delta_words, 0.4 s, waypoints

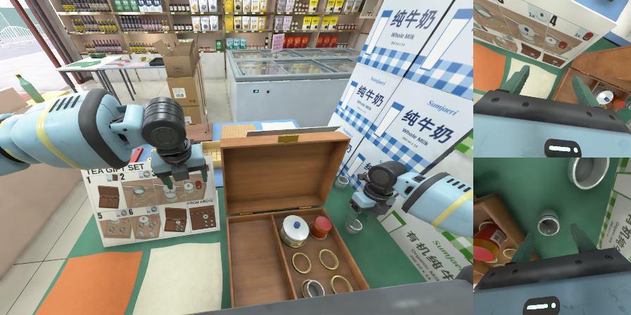R 454 558 274, 2 98 -20, 99 0 11, 70. L -139 351 286, -5 98 17, 96 0 27, 85. Base. Head -6 42. Camera 631, 0 67 74, 100 0 0

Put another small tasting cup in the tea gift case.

R left 4 down 17 near 1 tipaway 1 ccw 1 close 6 L right 0 B500500500
